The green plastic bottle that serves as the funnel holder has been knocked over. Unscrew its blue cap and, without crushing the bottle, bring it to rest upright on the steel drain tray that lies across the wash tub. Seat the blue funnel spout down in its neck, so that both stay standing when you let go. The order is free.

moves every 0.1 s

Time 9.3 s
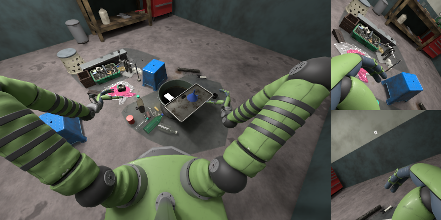C556 R591659385462544581579471553118t515472641i523610644m506610644e606554311 L411649385569534564571479433118t515527641i523390644m506390644e389542292

R500499499t500501500 L500499499m500501500
Rt500506502i500494500m500494500 L502502499500500501500t500499500i500501500
Rt500511502i500488500m500488500 L505507499499500503500t500491503i500507501m500504500
Rt500511504i500488500m500488500 L510517499497499506500t500498501i500503500m500503500
Rt500512501i500488500m500488500 L516527500495498510500
Rt500509499i500490500m500489500 L523539499493498514500
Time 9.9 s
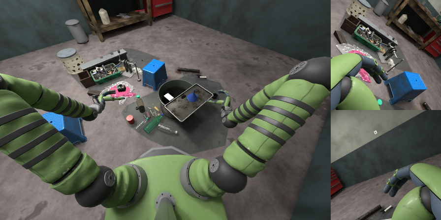C556 R591659385462544581580471553096t515486645i523596644m506597644e606554311 L414653385567539563573481434116t515524642i523394644m506393644e390543295

Rt500505498i500495500m500495500 L528549499491497517500
Rt500502500i500499500 L532556498490497519500
Rt500506505i500493500m500497500 L535559499490497521500
Rt500496500i500498500m500498500 L535560499489497522500e555529560
Rt500500498 L536561499489497522500e564532559
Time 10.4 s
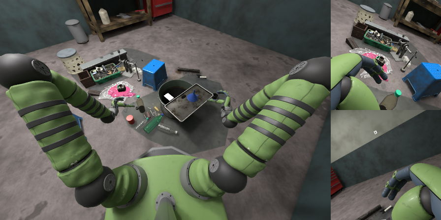C556 R591659385462544581580471553080t515493647i523587644m506589644e606554311 L425676385552562559579493439117t515525642i523393644m506393644e403551315

Rt500499496 L535561499489497522500
L536561499489497521500
L536561499489496521500
Rt499500500i500499500 L536561500489496521500
Rt500510503i499492499m500495499 L536562500490496522500
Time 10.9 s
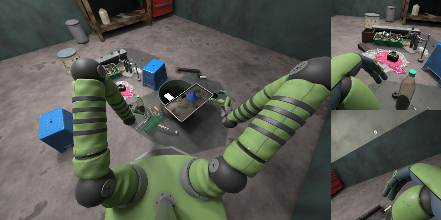C556 R591659385462544581580471553082t515491643i523588644m506589644e605553311 L438702384528582550581508442117t515525642i523393644m506393644e432567335

Rt500501500i500501500m500500499 L536562500490497522500
Rt500505501i500497500m500498500 L536563499490497522500
Rt500496499i501505501m500503501 L536563499489496521500
Rt500498499 L536563500489496521500
Rt500497499i500503500 L537563501489496521500
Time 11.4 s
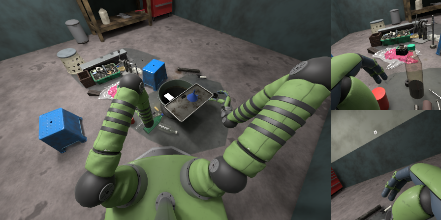C556 R591659385462544581580471553079t515494644i523588644m506588644e605553311 L450728383499592538579524444117t515525642i523393644m506393644e463590341

L537563500490497521500
L537564500490497521500
L534560499490497520500
L530555499491497518500
L525543499493498514500
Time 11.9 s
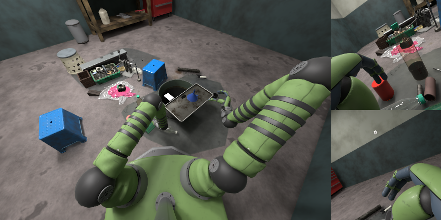C556 R590659385462544581580471553081t515493644i523589644m506589644e605553311 L463753383471592525572538443117t515525642i523393644m506393644e482619338

L518532499495499510500
L511519500497499506500
L505510500
hold
hold
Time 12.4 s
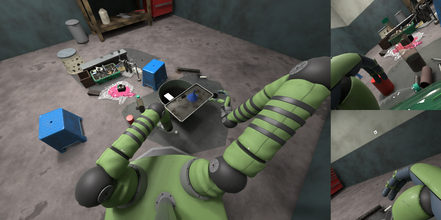C556 R590659385462544581580471553081t515493644i523589644m506589644e605553311 L467762382462590520569542442117t515525642i523393644m506393644e485632335

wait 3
R499498499 L500498500
hold
L500498500
hold
hold
L498504501
L496511502500501500500
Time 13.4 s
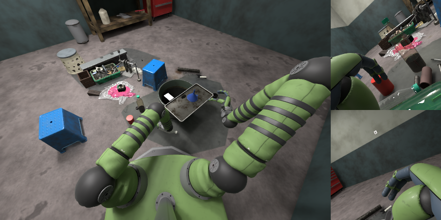C556 R590659385462544581580471553081t515493644i523589644m506589644e605553311 L467761382462590520569542442117t515525642i523393644m506393644e484632335

L492522503
L489532504
L485542506500501500500
L483546507
L484544508
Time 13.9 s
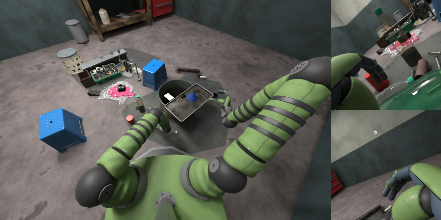C556 R590659385462544581580471553081t515493644i523589644m506589644e605553311 L463774384462590520569542441117t515525642i523393644m506393644e481645334

L485538507
L489528505
L492519503
hold
hold
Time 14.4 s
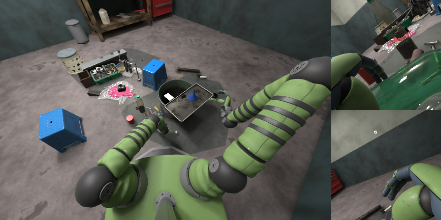C556 R590659385462544581580471553081t515493644i523589644m506589644e605553311 L458786386462590521568543441117t515525642i523393644m506393644e477658331

hold
L500500500
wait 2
Lt500494501i500505500m500505500
hold
Lt500494500i500505500m500505500
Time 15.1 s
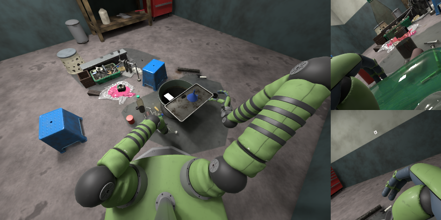C556 R590659385462544581580471553081t515493644i523589644m506589644e605553311 L458786387462590521568542441108t515520643i523397644m506397644e477658331

Lt500495500i500505500m500505500
Lt500496502i500505500m500505500
Lt500496502i500505500m500505500
Lt500497500i500505500m500505500
Lt500499501i500505500m500505500
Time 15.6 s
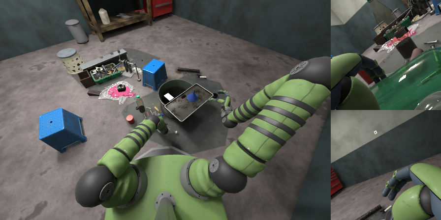C556 R590659385462544581580471553081t515493644i523589644m506589644e605553311 L458786387462590521568542441094t515513645i523405644m506404644e477658331

Lt500497499i500505500m500505500
Lt500501501i500505500m500505500
L500499500t500496498i500501500m500505500
Li500499500m500499500
Lm500498500
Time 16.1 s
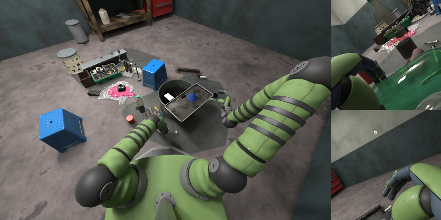C556 R590659385462544581580471553081t515493644i523589644m506589644e605553311 L458786387462590521568543441093t515515643i523407644m506408644e477658331

Lt500495504i500505500m500504500
Lt500491506i499511500m500509499
Lt500487505i499515499m500511498
R497498500500501501500 L499496499t500488503m500507499
R493498500499502502500 L498492498t500487502
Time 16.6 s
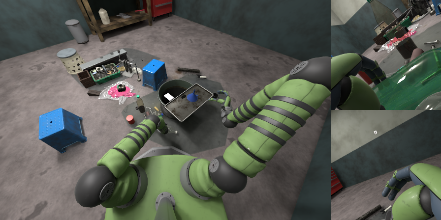C556 R590659385462544581580471553081t515493644i523589644m506589644e605553311 L458786387462590521568543441083t515510647i523412643m506412643e477658331

R485499500497505504500 L497483496500501500500t500487501i500509500
R476499500494507506500 L495474494500501499500m500506500
R465500500491511509500 L493465494501503498500m500506499
R457499501489513512500 L490461494503505496500
R451500501488515514500 L487462496505509494500
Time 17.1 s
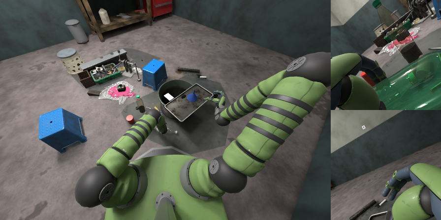C556 R581659385466547582587483546081t515493644i523589644m506589644e599550312 L456776385464591523567542439085t515510644i523410644m506410644e478645335

R449500501487516514500 L486467498507512491500
R447500500487517514500 L485473500509515488500e506468504
R447500500487517514500 L485478502509517486500
R448500500487517515500 L485481503510518486500
R448500501486517515500 L485482504510518486500
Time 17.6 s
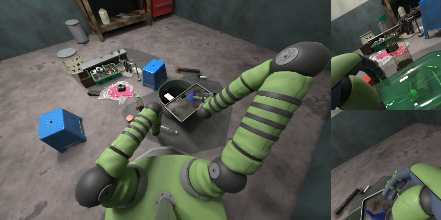C556 R561660386474554580596508526081t515493644i523589644m506589644e586545316 L452766386485591538560539431085t515510645i523410644m506410644e480632338

R448500501486517515500 L485483504511519485500
R448500501486517515500 L485483504511519485500
R448500501487517514500 L485483505511519485500
R448500502487517515500 L486483505511519485500
R448500502487516515500 L485483505511519485500
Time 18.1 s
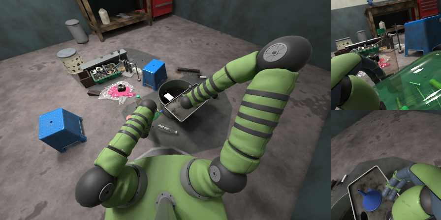C556 R541661387480563575595530499081t515493644i523589644m506589644e575543318 L448759389514585551549539422085t515510645i523410644m506410644e472632341

R449500502487516515500 L485484505510519484500
R449500501487516515500 L488483507511519484500
R448500501486516515500e485512517 L492481511511518484500
R449500501486517515500 L498477515513516483500
R449500502486517515500 L505474521513514482500
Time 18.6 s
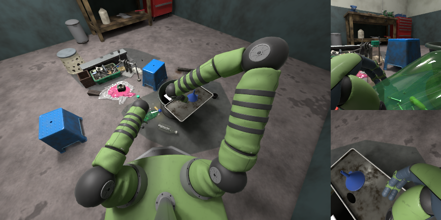C556 R521661388482572567584547472081t515493644i523589644m506589644e568547324 L445751393544571555537542417085t515510645i523410644m506410644e460637344

R449501502487517515500 L511471526514512481500
R449500502487516515500 L517468530514510481500t502487503i499511499m500508499e482508502
R450501502487516515500 L520467532515509480500e485508501
R450500502487516515500 L522466533515509480500
R451501503487516515500 L523467534515509480500
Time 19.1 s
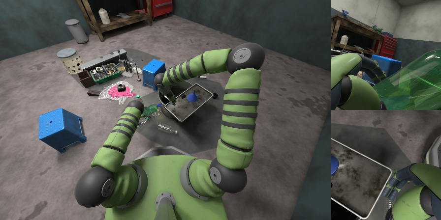C556 R500662389481580557563555445081t515493644i523589644m506589644e562554332 L453738404568545558537547420085t516510644i523410644m506410644e452639345

R451500502487517515500 L523466534515509480500
R453500502488516515500 L522468533514508481500
R457500502489514513500 L520471530513507482500
R465500502491511511500 L517476524511506485500
R474500501494508508500 L513482518508505489500
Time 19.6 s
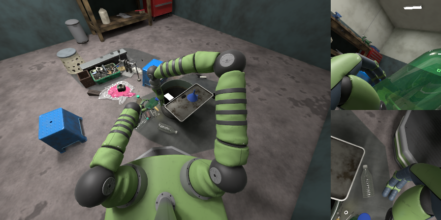C556 R482663390477584548539554425081t515493644i523589644m506589644e556563339 L463724417583515555541552425085t516510644i523410644m506410644e447644345

R484500500496506506500 L508488511505503493500
L504493506
R497500500 Lt500486503
hold
hold
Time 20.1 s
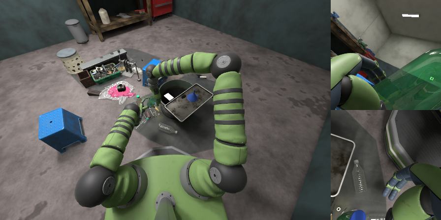C556 R478663390475585547532553421081t515493644i523589644m506589644e555565340 L465721420585507553542552426085t515510644i523410644m506410644e445646345

hold
hold
hold
R501499499 L501499499
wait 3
R503503503499499500500t500502500i500497500m500497500
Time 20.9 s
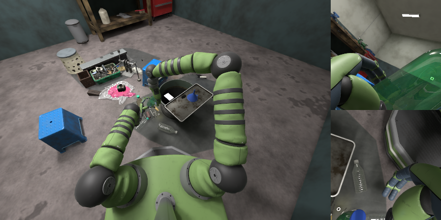C556 R478663390475585547532553421081t515493644i523589644m506589644e555565340 L465721419585507553542552426085t515510644i523410644m506410644e446646345

R506507508499499501500t500504501i500495500m500495500
R509514516497498502500t500505501i500495500m500495500
R510520521497497503500t500505501i500495500m500495500
R508524523497497503500t500504501i500495500m500495500
R506526521497498502500t500504501i500495500m500495500
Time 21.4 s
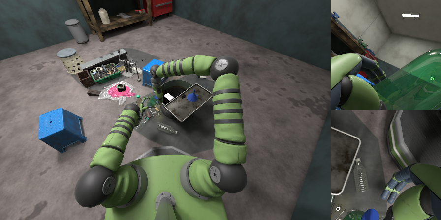C556 R481670396471586543533551420066t515499645i523580644m506581644e557571344 L465721419585507553542552426085t515510644i523410644m506410644e446646345

R502521516t500504501i500495500m500495500
R499516511t500504500i500495500m500495500
Rt500503500i500495500m500495500
Rt500504500i500495500m500495500
Rt500505501i500495500m500495500 Lt500485504
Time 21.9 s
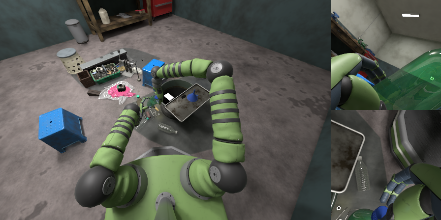C556 R481676400470586541533550420052t515506646i523572644m506573644e556577347 L465721419585507553542552426085t515510644i523410644m506410644e446646344

Rt500505501i500495500m500495500
Rt500505501i500495500m500495500
Ri500495500m500495500
Rt500503500i500495500m500494500
Rt499503500i500495500m500495500
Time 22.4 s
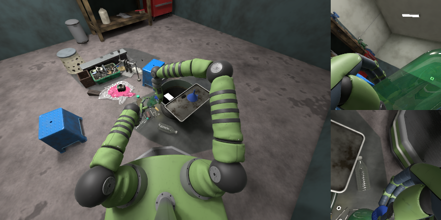C556 R481676400470586541533550420038t515512647i523565644m506564644e556577347 L465721419585507553542552426084t515509645i523410644m506410644e446646345

Rt499503500i500495500m500494500
Rt500504500i500494500m500494500
Rt500504500i500494500m500494500
Rt500504501i500496499m500498499
R500500500t501519501i498490495m500495496
Rt502533500i497482492m500491495
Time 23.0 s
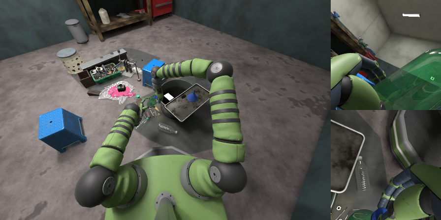C556 R481676400470586541533550420028t514516647i523559644m506560644e556577347 L465721419585507553542552425083t515509645i523410644m506410644e446646345

Rt502537498i497480491m500489495
Rt503536498i497478491m500487495
R500499500502495498500m500486494 L500499500501501500500
R500499499505486494500i496478490
R499499499509475488500
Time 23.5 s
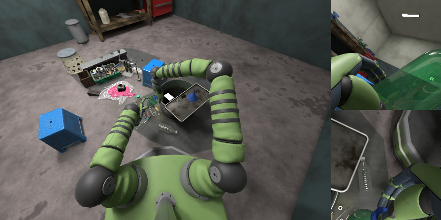C556 R481676400470586541540551424026t515519648i524560644m506560644e555577346 L465721420585507552542552426084t515509645i523410644m506410644e445646344

R499499499512466484500
R499500498516457479500
R500500498519448475500
R499499498522441471500t497534497
R500499498523437469500 L500498499
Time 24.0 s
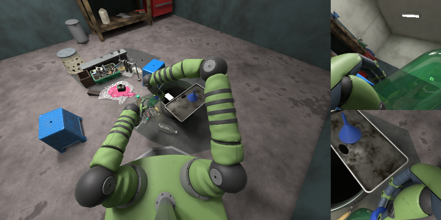C556 R481676399470586541589541479026t514519648i523559644m506560644e546571343 L465721420585507553542552426084t515509645i523410644m506410644e445646344

R500499498524436469500
R500500498524435469500
R500499498524435469500e492482488
R500500498524435469500t505534498
R501500499523437470500
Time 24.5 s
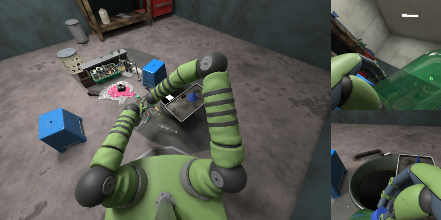C556 R481676399470586541575494566026t512519647i523559644m506560644e541562337 L465721419585507552542552426083t515509645i523410644m506410644e445646344

R501500498522438471500
R501500499522440472500
R501500499521441473500e523498501
R501500499521441473500e538504507
R501500499521440473500t506534498e561514512
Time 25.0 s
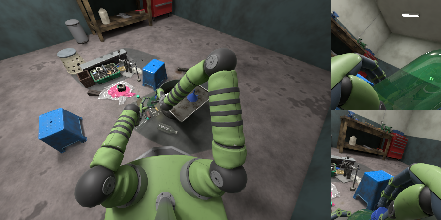C556 R482676399471586541494456589026t513519648i523559644m506560644e546559336 L465721419585507552542552426083t515509645i523410644m506410644e445646344

R501500500521439472500e580523515
R501499501522438472500e592534514
R502498502522438472500e595541510
R503498503521442474500e590550507
R504498503519447477500e581559506 Lt503487503
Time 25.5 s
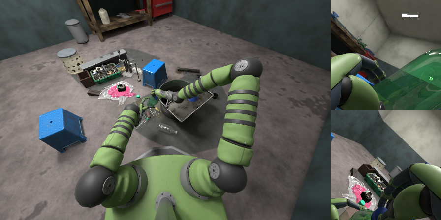C556 R481676398471586541418455536026t516519648i523559644m506560644e578570340 L465721419585507552542552426084t514509645i523410644m506410644e445647344

R503498504517452479500e573573506
R504498505516456480500e563586507
R504498507516459480500
R504496507516458480500
R502496505516453478500t502533497i496478491
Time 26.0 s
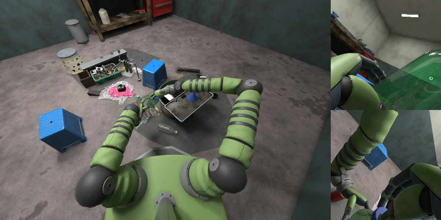C556 R482676399471586542406482472025t516519648i523559644m506560644e600598342 L465721419585507552541552426084t515509645i523410644m506410644e445647344

R501497504518447475500
R500497502520441473500
R499497501521438471500
R498497501520441472500
R498497500518447474500
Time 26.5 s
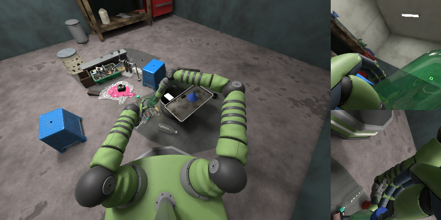C556 R482676399470585542456527414026t514519648i523559644m506560644e588607349 L465721419585507552542552425084t515509645i523410644m506410644e445646344

R499496500513462481500
R500494498
R502490497
R503486494
R506482492
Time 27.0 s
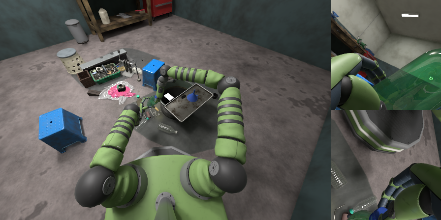C556 R482673398470586542484538409026t514519648i523559644m506560644e579601351 L465721419585507552541552426084t516509645i523410644m506410644e445646344

R507479490e509491496
R506483492
hold
Lt500486503i500511499
hold
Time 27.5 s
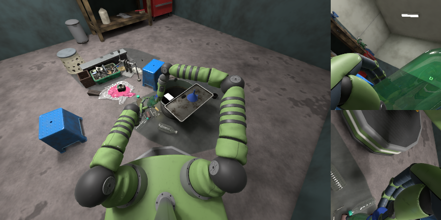C556 R484668396470586542484538409026t514519648i523559644m506560644e582598350 L465721419585507552541552426084t516509645i523410644m506410644e445646344

hold
R505495498 L505495499499501499500
R511492496499501501500 L510489499497502499500e509488503
R521486493499503501500 L520479499495505498500e518476504
R531484491498505502500 L529470499493507497500e523464505
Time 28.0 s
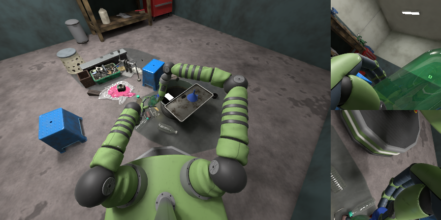C556 R488665395470586541482537409026t514519648i523559644m506560644e585597348 L469717419587507549540549423084t515509645i523410644m506410644e447643345

R540486490496508501500 L538460499490510496500
R547493491494511501500 L545454499488512496500
R549507495491515500500 L550451498487514495500
R549520498489517499500e532510487 L553453498487514495500
R548533501487519497500e527517490 L556459498486515494500
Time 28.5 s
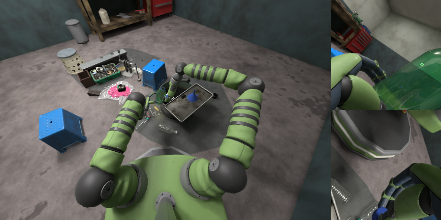C556 R506667392476590537465528410026t514519648i523559644m506560644e599595342 L488700417594509533529533410084t515509645i523410644m506410644e457622346

R548540503486519497500e523523493 L559467498485516494500
R547544505486520496500e520523494 L562477498484517494500e524475492
R547545506486520496500e518524494 L564486498484517494500e525486492
R547546506486520496500t505533497i497479491m499487494 L564497497485515495500
R548546506486520496500 L561506496487513495500
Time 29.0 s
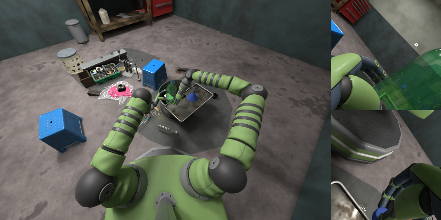C556 R526685393489597524443513419026t515519647i523560644m505560644e607604339 L513693415599506510509511401084t516509645i523410644m506410644e467612343

R548546506486520496500 L551517495490510497500
R547546506486521496500 L541525495493507498500
R545547506487520496500 L527529497e508533498
R542547505488519496500 L517530497e506534498
R536548505490515497500 L508526498
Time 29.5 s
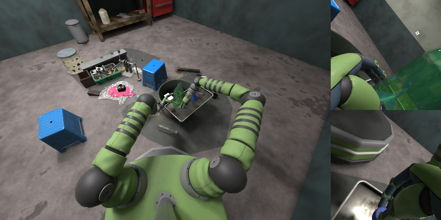C556 R545704394498600506423503436026t516519647i522560644m505560644e612614337 L527703413600504501501503400084t516509645i523410644m506410644e471621342

R529548503492512497500 L503519499
R519545502495508498500t502532499 L500512500
R511541501497505499500 L499507500
R504533500e494526503
R501524500e495521502 L499501499
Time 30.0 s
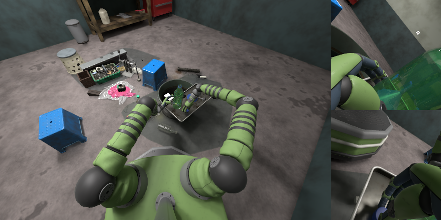C556 R551721395500600500417500444026t515519647i522560644m505560644e611625337 L527708413600504501501503400084t516509645i523410644m506410644e471627342

R500515500
R500508500
Lt498486503
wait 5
R499499500
hold
hold
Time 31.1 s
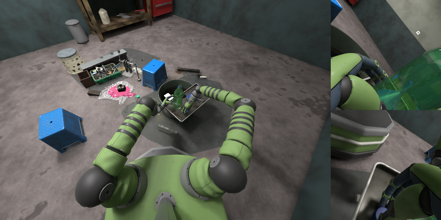C556 R551724395500600500417500444026t515519648i522560644m505560644e610629337 L527708413600504501501503400083t516508646i524410644m506410644e471627342

Rt501516500i499489496m500493497 L500501499500500499500t499493501i500506499m500504499
Rt499500500i500499500m500499500 Lt501500500i500500501m500501500
Rt500499500i500501500m500501500 Lt500501501i500499500m500499500
Rt500499500i499502500m500502500 L499500499t500497500i500499500m500499500
Rt501499500i500502499m500503499 Lt499500499i500499500m500498500
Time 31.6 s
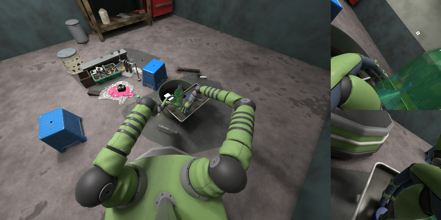C556 R551724395500600500417500444031t514516647i522563645m505562645e610629337 L527708413600503501501503400089t517511645i524407644m507407644e471628342

Rt501498500i500502499 Lt499498499i500498500m500498500
Rt501491499i500511499m500512499 Lt498510499i499490500m500490500
Rt500486498i500513500m501513500 Lt498515497i499485499m499484499
Rt500489498 Lt498517495i499488499m499487499
Rt500496499 Lt499506498i500497500m500496500
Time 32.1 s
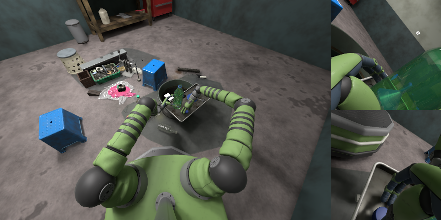C556 R551724395500600500417500444058t515503645i523576644m506576644e610629337 L527708413600503501501503400118t515527641i523392643m506391643e471628342

Rt500502500i501500500 Lt500499500m500502500
Lt500497501
Li500501500
hold
R499496499 L497498500
R499492499 L493497500
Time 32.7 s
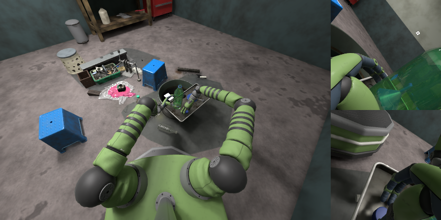C556 R551724395500600500417500444055t515506646i523575644m506576644e610629337 L527708413600503501501503400115t515524642i523394644m506394643e471628342

R500486500502501500500 L484494501
R502480502504501501500 L475490501
R505476504508503502500 L464486501e486486505
R507474506511505504500 L454482501e482482506
R510475508516507505500 L448480500e481482506
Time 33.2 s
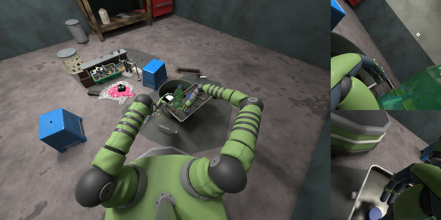C556 R553716397498600509415503447055t515506646i523575644m506576644e615623334 L515704413600503502502503400115t515524642i523394644m506394643e467624344

R512478510519508506500 L444479499
R513481511521508507500 L447482498
R514484511522509507500 L452485498
R514484511523509508500 L461488499
R514484512523509507500e530503466 L471492499
